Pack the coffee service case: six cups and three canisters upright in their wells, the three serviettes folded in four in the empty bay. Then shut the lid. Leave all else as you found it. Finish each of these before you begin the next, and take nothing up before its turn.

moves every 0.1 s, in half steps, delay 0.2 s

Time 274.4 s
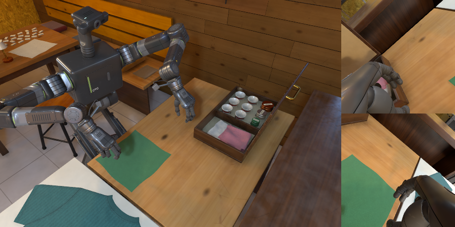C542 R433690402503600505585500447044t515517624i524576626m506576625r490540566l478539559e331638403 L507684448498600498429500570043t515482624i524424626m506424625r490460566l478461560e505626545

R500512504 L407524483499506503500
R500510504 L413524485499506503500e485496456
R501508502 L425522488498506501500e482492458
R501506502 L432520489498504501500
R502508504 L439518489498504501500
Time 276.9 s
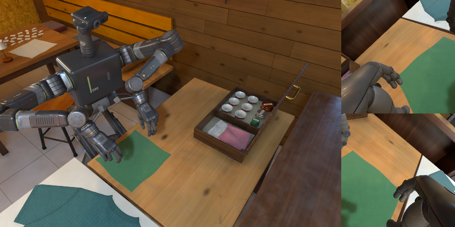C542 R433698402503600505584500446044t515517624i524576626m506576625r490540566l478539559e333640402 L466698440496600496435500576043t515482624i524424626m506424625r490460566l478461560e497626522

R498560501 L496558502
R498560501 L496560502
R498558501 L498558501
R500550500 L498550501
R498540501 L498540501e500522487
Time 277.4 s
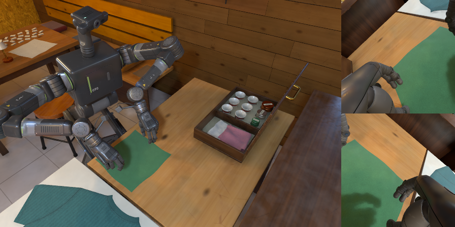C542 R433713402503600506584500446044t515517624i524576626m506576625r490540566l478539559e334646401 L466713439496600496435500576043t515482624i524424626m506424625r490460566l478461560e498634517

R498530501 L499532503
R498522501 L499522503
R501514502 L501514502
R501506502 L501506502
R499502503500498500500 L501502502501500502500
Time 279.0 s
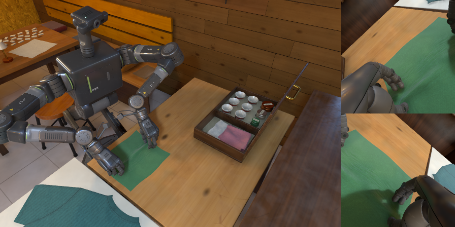C542 R433720401504600505585500447028t515523624i524564626m506568625r490540566l478539559e335649400 L466720439495600496436500576027t515475624i524435626m506431625r490460566l478461560e498638515

Rt500505500i500494500m500495500 Lt500495500i500506500m500504501
Rt500505500i500494500m500496500 Lt500495500i500506500m500504501
R500504500t500505500i500494500m500496501 Lt500495500i500506500m500505501
Rt500505500i500493500m500496501 Lt500495500i500507500m500505500
Rt500506500i499493499m500496500 L500504504t500494500i500507499m500505500
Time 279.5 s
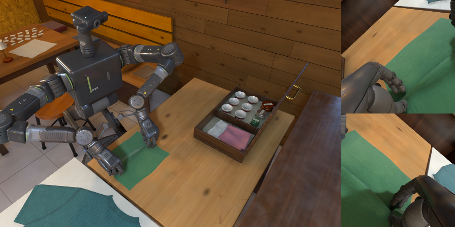C542 R433720401504600505585500447015t515528624i524555626m506561625r490540566l478539559e336649400 L466720438495600496435500576013t515469625i524444626m506438625r490460566l478461560e498638515

Rt500506500i499493498m500495500 Lt500494500i500507498m500505500
Rt500506500m500495500 Lt500494500m500505500
Rt500506499m500495500 Lt500498499m500505500
Rt500506500m500495500 Lm500505500
Rt500506500m500495500 Lm500505500
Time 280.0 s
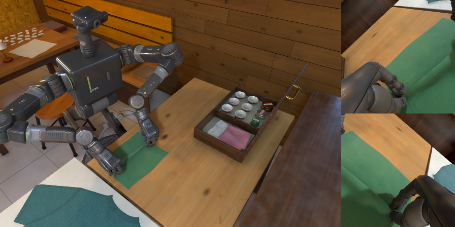C542 R434720401504600505585500447001t515534625i524547625m506555625r490540566l478539559e336649400 L466720439495600496436500576002t515464625i525450626m507444625r490460566l478461560e498638515

Rt500501500m500495500 Lm500505500
Rt500509498m499497499 Lm500505500
Rt502520493i498494497m499492495r500500498l501500498 L498506505i499499500m500501499
Rt503530488i496489495m498488493r500500497 L498504505t501487496i498504499m499505497r500500498l501500498
R496500502t503532485i495487494m498486492r500500497l501500497e503490501 L498498505t503476491i497509496m498510494r500500497
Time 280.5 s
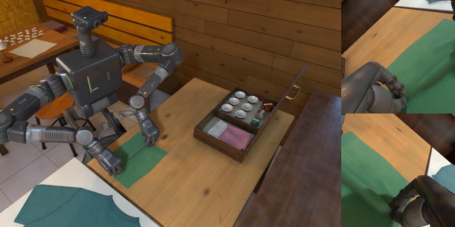C542 R434720401504600505585499447000t515535625i524548625m507552626r490540566l478539559e336649400 L466720438495600496435500576000t515466625i524452625m507449626r490460566l478461560e498638515

R495490503r500500497e496490502 L498490505t504471487i496513494m498513492r500500497l501500497
R495478504t503528487r500500497l500500498e495490503 L498476505m499513493r500500497
R496466506m498487493r500500497l500500498e493488503 L496464506r500500497l501500497
R495452507t502528487r500500497l500500498 L494454510t503472488r500500497
R492446511r500501497l500501498 L492448511r500500497l500500498e495464512
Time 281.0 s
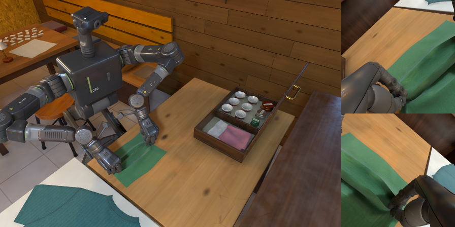C542 R433718401503600505585500447000t517540624i527548625m508550625r490540561l479540555e335648400 L465718439495600497436499576000t515462624i525454624m506451624r490460562l479461557e498637515

R486442513l500501498 L486442513r500500497l500500498
R484438517r500501498l500501498 L483436515m499513493l500499498
R480436519l500501498 L481436520i494511495r500499498l500499498
R481436520r500501499 L481438520
R479442521l500501499 L481442520t503471487l500499499e491464518
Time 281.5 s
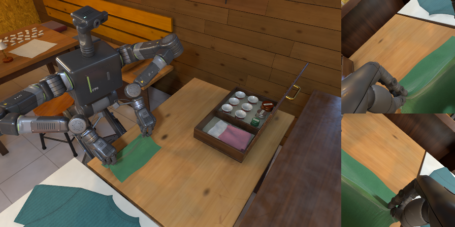C542 R430704404503600505585500447000t517541624i527548625m505549625r490541557l478541552e331643402 L462704441495600497436500576000t515462624i525454624m507451625r490460558l479460553e497629519

R478448519r499501499 L481448520r499499499l500499499e487464515
R480452519501502502500r499501499 L481452520
R484454517 L482456518m497514492r500499499l500499499
R486462516r500501499 L486462516r500498499
R486466513 L487466515
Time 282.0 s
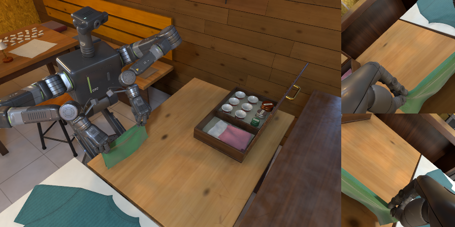C542 R424690408503600505584500446000t517541624i527548625m505549625r490542556l478542551e324640405 L457690446495600496435500576000t516462624i526454624m507451625r490459557l478459551e495619524

R488472512r500501500 L490470512
R490474512 L492476511
R492478511 L493480508
R495484507 L495484507
Re497492504 L496490506
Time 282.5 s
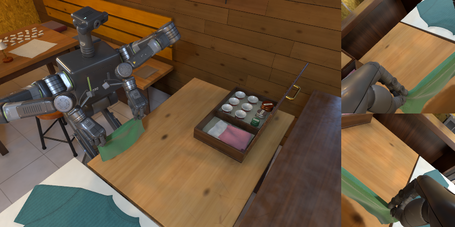C542 R422683411503600505584501446000t517541624i527548625m505549625r490543556l478542551e322639406 L455683449495600497436499576000t516462624i526454624m506451625r490457556l478458551e494616526

R499496503
hold
hold
hold
hold
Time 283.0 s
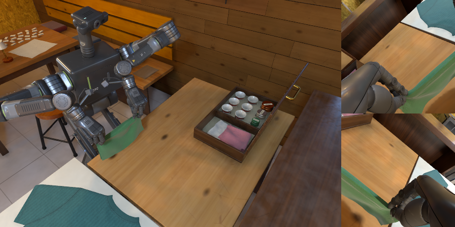C542 R421682411503600506584501446000t517541624i527548625m505549625r490543556l478542551e321638407 L454682449495600497435499576000t516462624i526454624m506451625r490457556l478458551e493615527

hold
hold
hold
hold
hold
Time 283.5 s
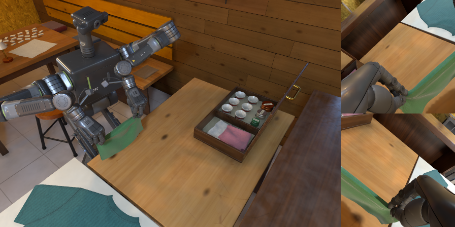C542 R421682411503600506584501446000t517541624i527548625m505549625r490543556l478542551e321638407 L454682449495600497436499576000t516462624i526454624m506451625r490457556l478458551e493615527

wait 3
R503502505 L504502505
R509506509 L509506509
R513512514 L513512514
R516516514497500499500 L516518514
R520522515 L520524515499500498500
